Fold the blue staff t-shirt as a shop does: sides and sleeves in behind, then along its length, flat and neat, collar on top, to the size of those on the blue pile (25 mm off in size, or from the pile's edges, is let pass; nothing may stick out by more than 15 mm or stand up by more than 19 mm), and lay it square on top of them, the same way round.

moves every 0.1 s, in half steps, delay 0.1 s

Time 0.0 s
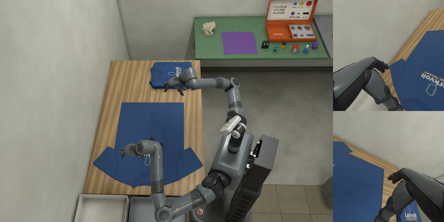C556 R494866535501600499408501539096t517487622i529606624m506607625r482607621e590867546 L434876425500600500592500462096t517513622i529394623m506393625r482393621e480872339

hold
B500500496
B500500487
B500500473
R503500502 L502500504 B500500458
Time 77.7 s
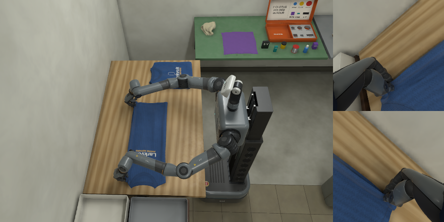C556 R414940564531595500405531502000t516537624i524551625m506551625r487548621e511885575 L411940418531595499595469498000t516465624i524449625m506449625r487452621e508885404

hold
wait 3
R497498501t505530486i499482492m500491495 L497498501t504469486i499518492m500510495r500499500
R495498501499500502500t503517493i500494497m500501498r499509501 L496498500t502482493i500506497m500499498r499492501
R496498500t501491499i501516501m500516500r498521502 L496496500501500503500t501507499i502483502m500483500r498481502
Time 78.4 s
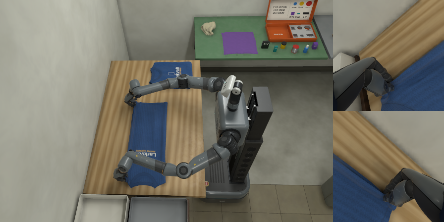C556 R413940564531595500405531502000t516537624i524551625m506551625r487548621e511885574 L410940418531595499595469498000t516465624i524449625m506448625r487452621e508885404

R496498500t501477499i502524500m500525500r497530500 L495496501t500522499i503473500m500471501r497471501
R496496500t501472500i502525500m500523500r498521499 L496496500t500527500i502474500m500476500r498479500
R496496500501500503500t500480500i502516499 L495498501t500519500i501486498m500485499r499489498
R496496500t500492500i501509499m500508500r499506499 L496498500501500503500t500507500i501493499r499493498
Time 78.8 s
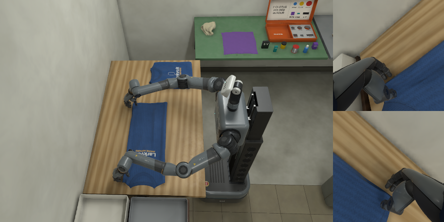C556 R412940564530595500405530502042t517516623i526575625m506575625r485576622e510885573 L409939418530595499595470498045t517484624i526423626m506422625r485425622e507885404

R496496502t500499500 L497496501
R497496501499500502500m500503500 L496496500
R497496498 L496498500499500502500
R496498500501500503500 L495498501
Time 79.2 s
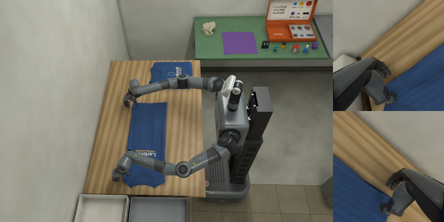C556 R411939564528596499404528501052t517512623i527581624m506581625r484581621e510884573 L408938418528596499596471498052t517488624i527419625m506419624r484419621e507885405

R495498501 L496498500501500503500
R496496500 L497496501
R496496500499500502500 L497496498
R496496500501500503500 L496496500499500502500
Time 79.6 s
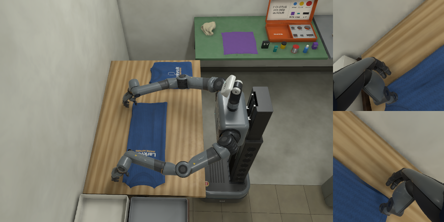C556 R410938564527596500404527502052t517512623i527581624m506581625r484581621e510884573 L407938418527596499596473498052t517488624i527419625m506419624r484419621e507884405

L496498502
R497498501 L497498501
hold
hold
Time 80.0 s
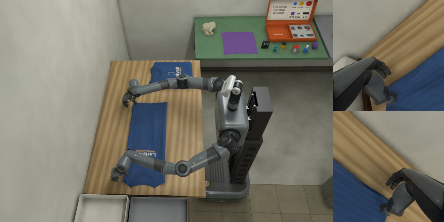C556 R409938564526596500404526502052t517512623i527581624m506581625r484581621e510884572 L406938418526596499596474498052t517488624i527419625m506419624r484419621e506884406

hold
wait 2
R501502498
hold
hold
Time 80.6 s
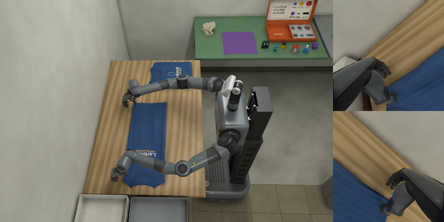C556 R409938564526596500404526502052t517512623i527581624m506581625r484581621e510884572 L406938418526596499596474498052t517488624i527419625m506419624r484419621e506884406

hold
R500486500500500504500t500495500i500505500m500505500r500505500 L503486499501500503500t500504500i500495500m500496500r500495500
R502474501500500507500t500489500i501511500m500511500r499511500 L503474499500500507500t500510500i501490500m500490500r499490500
R506464501499500509500r499511500 L505464499501500510500t500511500i501489500m500490500r499489500
R505460499499500509500t500493500 L506462501501500510500m500493500
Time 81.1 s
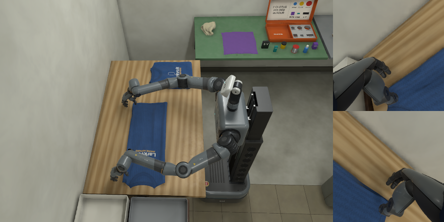C556 R409936564524597500403524502061t517508623i527586625m506586625r484586621e511884575 L406935418524597499597476498060t517491624i527415625m506415624r484415621e507884404

R504460500499502509500e513490529 L504458500499500509500
R504458500500500507500i500501500m500501500 L504458500500500507500t500501500
R508454498500500507500 L510456503501500505500e511486474
R512452496 L515454506501500505500
